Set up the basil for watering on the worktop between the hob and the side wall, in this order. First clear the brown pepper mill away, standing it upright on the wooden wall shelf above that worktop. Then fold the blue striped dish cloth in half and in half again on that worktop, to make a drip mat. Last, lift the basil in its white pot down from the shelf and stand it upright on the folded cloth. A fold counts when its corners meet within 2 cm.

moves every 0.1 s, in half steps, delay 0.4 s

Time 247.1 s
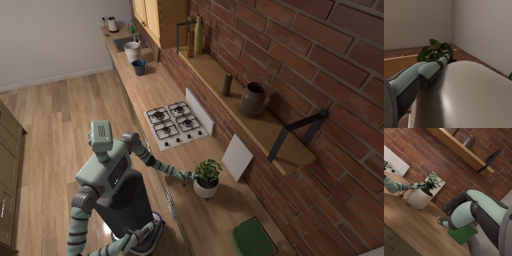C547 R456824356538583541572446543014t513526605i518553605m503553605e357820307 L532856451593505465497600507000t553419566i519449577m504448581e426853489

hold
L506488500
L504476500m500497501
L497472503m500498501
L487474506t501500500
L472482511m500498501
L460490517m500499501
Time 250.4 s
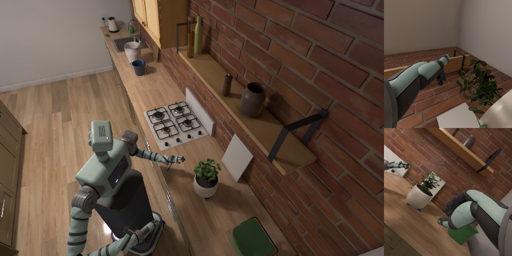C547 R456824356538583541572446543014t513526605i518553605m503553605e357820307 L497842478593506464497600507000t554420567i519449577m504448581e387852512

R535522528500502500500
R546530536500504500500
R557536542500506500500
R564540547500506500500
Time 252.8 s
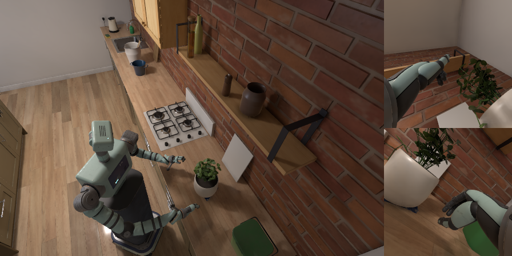C547 R517867400544583534578446530014t513526605i518553605m503553605e411836353 L498842479593506464497600507000t554420567i519449577m504448581e387852512

R486488486t500486500i500513500m500513500 Li501485510m500486511
R479484482t500483500i500517500m500517500 Li501488507m500487507
R473480480t500481500i500518500m500518500
R468480476t500481500i500519500m500519500
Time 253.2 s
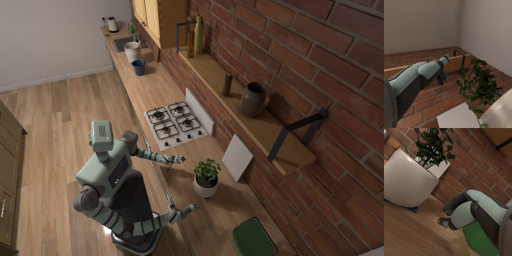C547 R516867400545583534578446530016t513525605i518554605m503554605e411836353 L498842478593506464497600507000t554420567i519447579m504445584e387852512

R467478473t500484499i500515500m500518500 Li500499500
R465476472t500486498i500510499m500514500
R465476472i500507498
R467476473500500500500t500495499
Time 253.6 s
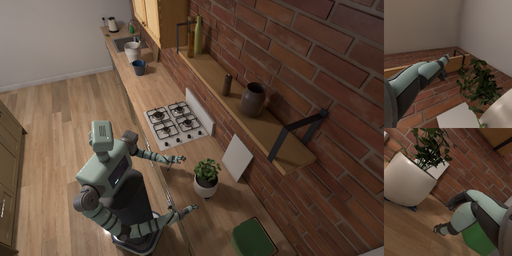C547 R512864396544583534579446530055t513506605i518573606m503573605e407838349 L498842478593506464497600507000t554420567i520433588m504430593e387852512

R467478473
R470480476
R474482478
R477484481
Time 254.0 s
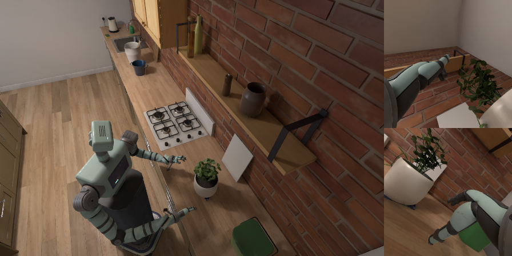C547 R505859390545583534579446529081t513490603i518585606m503589605e400841344 L498842478593506464497600507000t554420567i520433588m504430593e387852512

R483488487
R490490492
hold
hold
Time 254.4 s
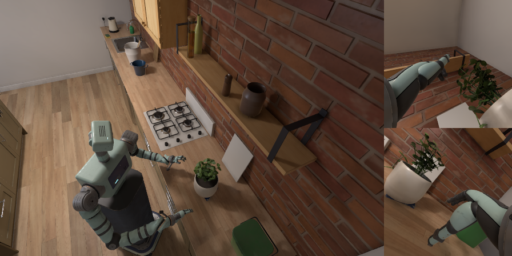C547 R499855384545583534579446529081t513489603i518586605m503590605e393841337 L498842478593506464497600507000t554420567i520433588m504430593e387852512

hold
hold
hold
L496496499
hold
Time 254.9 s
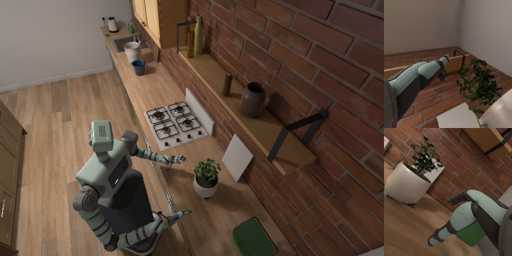C547 R498854383544583534579446529081t513489603i518586605m503590605e392841336 L498842478593506464497600507000t554420567i520433588m504430593e387852512

hold
hold
hold
hold
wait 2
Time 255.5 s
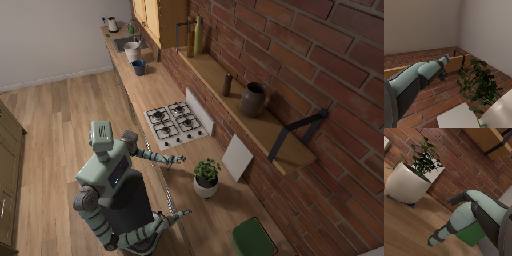C547 R498854383544583534579446529081t513489603i518586605m503590605e392841336 L498842478593506464497600507000t554420567i520433588m504430593e387852512

hold
hold
hold
hold
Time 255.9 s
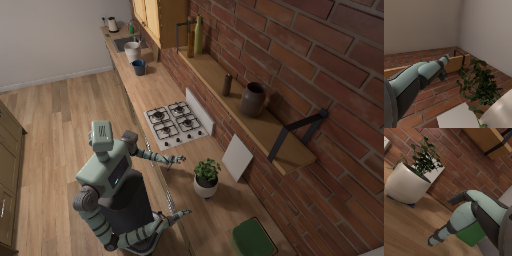C547 R498854383544583534579446529081t513489603i518586605m503590605e392841336 L498842478593506464497600507000t554420567i520433588m504430593e387852512

hold
hold
hold
hold
